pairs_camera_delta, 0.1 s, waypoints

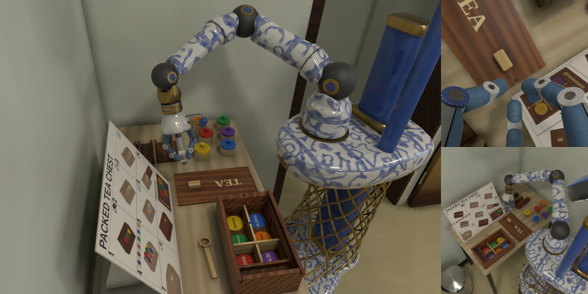R -114 32 997, 15 90 41, -75 38 -55, 20, tips 0 -18 147, 15 9 147, -15 9 146. Base. Camera 759, 5 -79 -60

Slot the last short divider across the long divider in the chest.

position x=-48 y=-31 z=+37 rotation rx=-0.8 ry=+9.3 rz=+7.5 grip=-1 thumb thumb_x=+0 thumb_y=+0 thumb_z=+0 index index_x=-1 index_y=+0 index_z=-1 middle middle_x=+0 middle_y=+0 middle_z=+0 | base forward=+0 left=+0 turn_left=+0.0
